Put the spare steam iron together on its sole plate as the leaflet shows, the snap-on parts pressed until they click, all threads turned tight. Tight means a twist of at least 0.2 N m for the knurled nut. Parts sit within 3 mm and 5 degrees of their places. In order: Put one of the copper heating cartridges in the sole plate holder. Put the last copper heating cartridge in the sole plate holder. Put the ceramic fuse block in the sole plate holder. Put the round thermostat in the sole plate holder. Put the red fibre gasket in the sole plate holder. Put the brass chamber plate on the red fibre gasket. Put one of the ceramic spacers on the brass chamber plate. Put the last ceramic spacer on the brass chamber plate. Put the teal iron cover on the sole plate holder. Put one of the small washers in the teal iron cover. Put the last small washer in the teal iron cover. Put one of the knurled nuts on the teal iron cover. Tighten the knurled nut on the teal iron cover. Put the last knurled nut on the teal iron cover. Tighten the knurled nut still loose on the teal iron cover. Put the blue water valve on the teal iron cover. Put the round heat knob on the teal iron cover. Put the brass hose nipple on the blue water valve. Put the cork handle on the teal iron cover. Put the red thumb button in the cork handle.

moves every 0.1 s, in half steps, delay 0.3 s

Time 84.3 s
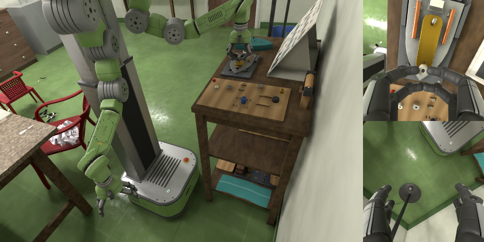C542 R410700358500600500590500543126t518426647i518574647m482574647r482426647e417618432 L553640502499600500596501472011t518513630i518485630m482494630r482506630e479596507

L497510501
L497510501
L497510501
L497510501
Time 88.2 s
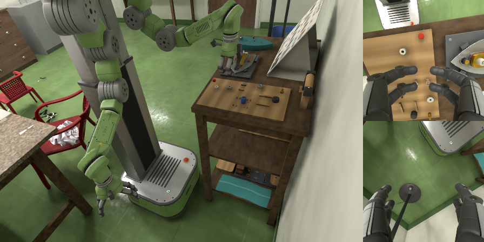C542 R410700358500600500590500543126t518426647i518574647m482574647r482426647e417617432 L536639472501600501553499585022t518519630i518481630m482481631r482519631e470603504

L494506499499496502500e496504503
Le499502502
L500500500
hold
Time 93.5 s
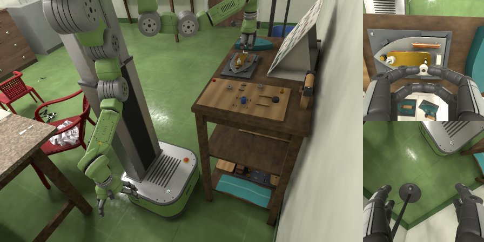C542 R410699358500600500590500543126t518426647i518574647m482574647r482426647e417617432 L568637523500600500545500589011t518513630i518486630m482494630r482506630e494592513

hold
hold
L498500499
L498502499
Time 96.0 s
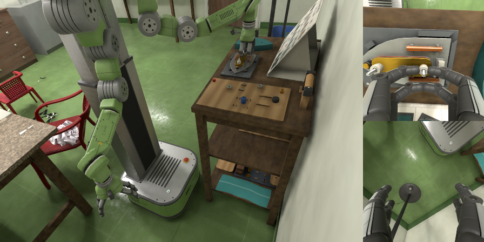C542 R410700358500600500590500543126t518426647i518574647m482574647r482426647e417617432 L568647524500600500545499589011t518513630i518486630m482494630r482506630e493598513

Lt500502499i500498499m500498499r500502499
Lt500503499i500498499m500497499r500503499
Lt500503500i500497500m500497500r500503500
Lt500501500i500498500m500493500r500507500
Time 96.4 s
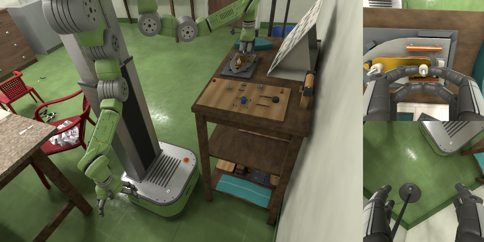C542 R410700358500600500590500543126t518426647i518574647m482574647r482426647e417617432 L568647524500600500545499589016t518515631i518484631m482492630r482508630e493598513

L500496500m500493501r500507501
L500494500t500505500i500495500m500489501r500511501
L498492499t500510501i500489500m500486501r500514501
L497488501t500515503i500485505m500483503r500517503
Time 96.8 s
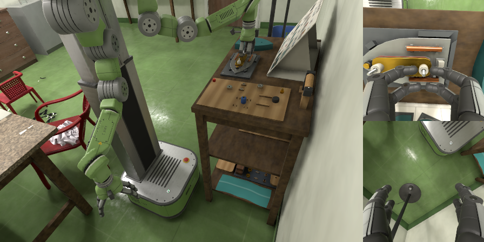C542 R410700358500600500590500543126t518426647i518574647m482574647r482426647e417617432 L568646524500600500545499589021t518518630i518481630m482487630r482512630e493598513

L497482501t500514508i500482512m500482510r500518510
L497476501t500517515i500482515m500482515r500518515
L499472502t501515512i500482510m500483511r500517511
L500468504t501516507i500483505m500483506r500517506
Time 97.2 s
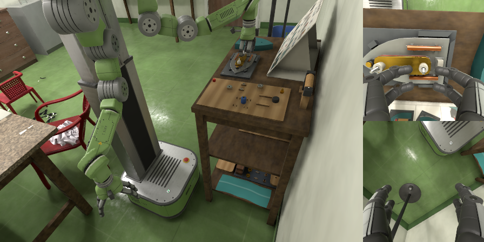C542 R410700358500600500590500543126t518426647i518574647m482574647r482426647e417617432 L568645524500600500545499589045t518530633i518469633m482471632r482529633e493597513

L500466509500502500500t500516502i500483502m500483502r500517502
L502464514t500519500i500483500m500482501r500518501
L504464518499502502500t500516499i500487500m500485500r500515500
L507468526499502502500
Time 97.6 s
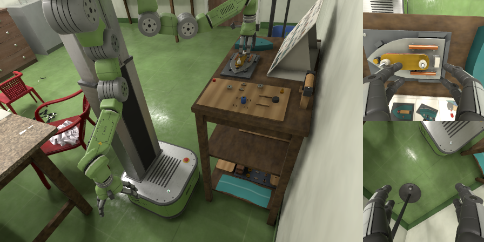C542 R410700358500600500590500543126t518426647i518574647m482574647r482426647e417617432 L568639524500600500545499589089t519551647i518446647m482448646r482552646e494594513

L508472531500504500500t500505500
L508480536t500502500
L510484537500502500500
L509492539500502500500
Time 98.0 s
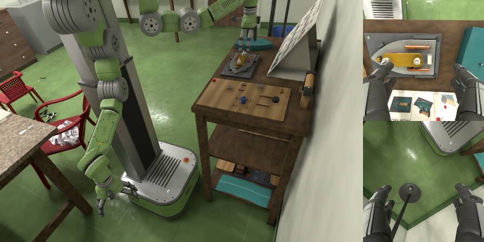C542 R410700358500600500590500543126t518426647i518574647m482574647r482426647e417617432 L570632529500600500547500588123t519569646i518430647m482431647r482569647e496589515

L511494540
L511498540501502498500
L511500540501504498500
L509504539
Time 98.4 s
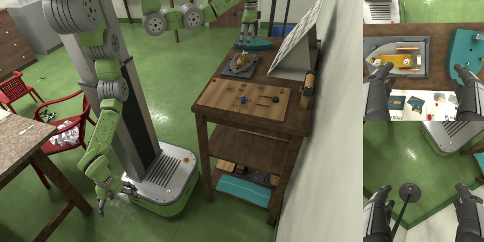C542 R410700358500600500590500543126t518426647i518574647m482574647r482426647e417617432 L572630537500600500548500588125t518571646i518430647m482430647r482570647e500586518

L509504539500502500500
L509506539500502500500
L511506540501502498500
L510506537501502498500
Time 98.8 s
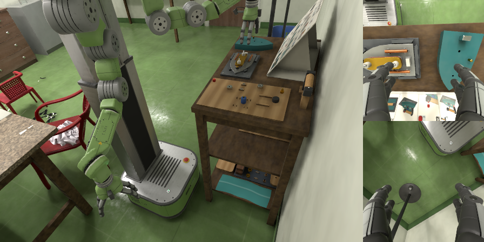C542 R410700358500600500590500543126t518426647i518574647m482574647r482426647e417617432 L575630546499600500550501587125t518571646i518430647m482430647r482570647e504585523

L510508537501504498500
L510510537
L509510539501502498500
L508510536
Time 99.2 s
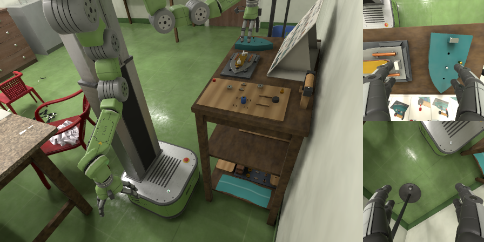C542 R410699358500600500590500543126t518426647i518574647m482574647r482426647e417617432 L578632553500600500551501586125t518571646i518430647m482430647r482570647e507584526

Re500502500 L508512536500502500500e513488518
L509512534
L508512531501502498500
L504512527501502498500
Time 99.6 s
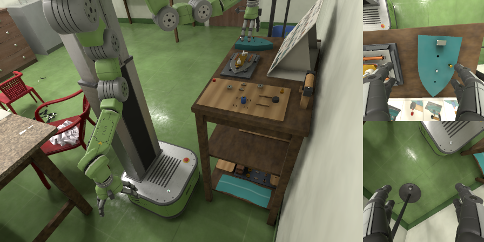C542 R410699358500600500590500543126t518426647i518574647m482574647r482426647e417617432 L580635561500600500553501585125t518571646i518430647m482430647r482570647e510584530

L502512522501502498500
L502510517
L502508513
L501506507
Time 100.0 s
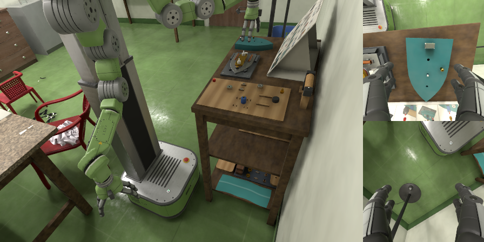C542 R410699358500600500590500544126t518426647i518574647m482574647r482426647e417617432 L582638568499600499554501584125t518571646i518430647m482430647r482570647e513582534

L498506504
hold
hold
hold
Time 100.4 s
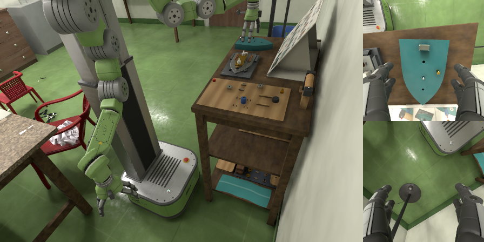C542 R410699358500600500590500543126t518426647i518574647m482574647r482426647e417617432 L583640570500600499555501584125t518571646i518430647m482430647r482570647e514582536

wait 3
L496496498
hold
L496496498
hold
hold
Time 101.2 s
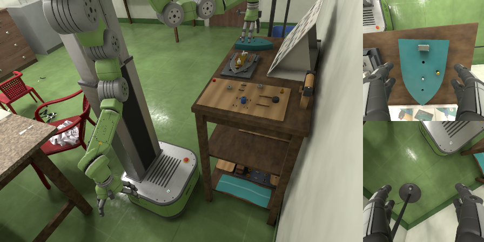C542 R411699358500600500590500543126t518426647i518574647m482574647r482426647e417617432 L583641570500600500555500584125t518571646i518430647m482430647r482570647e514583536

L498504499
L499510497
L499518497
L498526499
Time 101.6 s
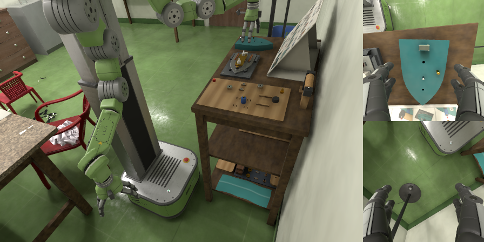C542 R410699358500600500590500543126t518426647i518574647m482574647r482426647e417617432 L583640570500600500555500584125t518571646i518430647m482430647r482570647e514583536

L496530498
L496530500
L497524501
L498518499
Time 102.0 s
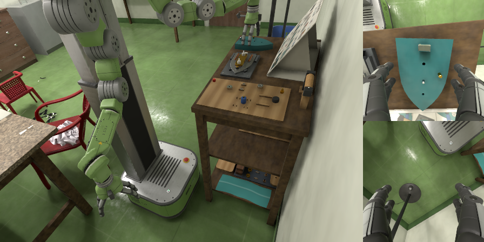C542 R410699358500600500590500543126t518426647i518574647m482574647r482426647e417617432 L583646570500600500555500584125t518571646i518430647m482430647r482570647e514584536

L498508499
hold
hold
hold
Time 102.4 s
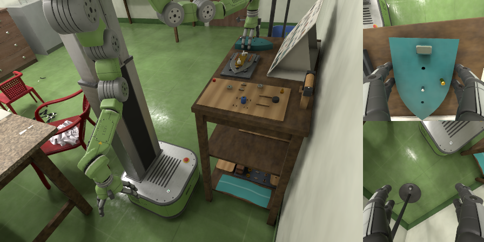C542 R410699358500600500590500543126t518426647i518574647m482574647r482426647e417617432 L583651570500600500555500584125t518571646i518430647m482430647r482570647e514586536

Lt500493500i500505500m500506500r500495500
Lt500488500i500510500m500511500r500489500
Lt500488500i500511500m500511500r500489500
Lt500498501i500503501m500504501r500497501
Lt500486503i500524503m500524503r500477503
Lt500471503i500546501m500546500r500456500
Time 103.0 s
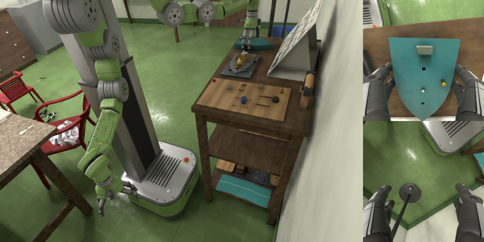C542 R410699358500600500590500543126t518426647i518574647m482574647r482426647e417617432 L583651570500600500555500584113t518564647i518435647m482436647r482564647e514587536

Lt500462500i500557496m500556495r500445495
Li500555495
Lm500554494
hold
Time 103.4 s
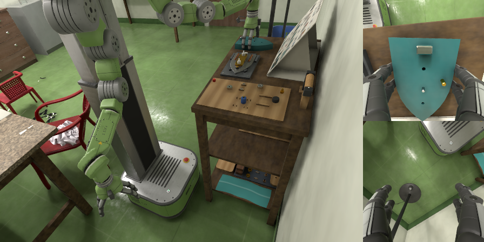C542 R410699358500600500590500543126t518426647i518574647m482574647r482426647e417617432 L583651570500600500555500584108t519562648i518439648m482440648r482561647e514587536

Li500555495
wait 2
L496486498
L496468498
L499442502
L499428502
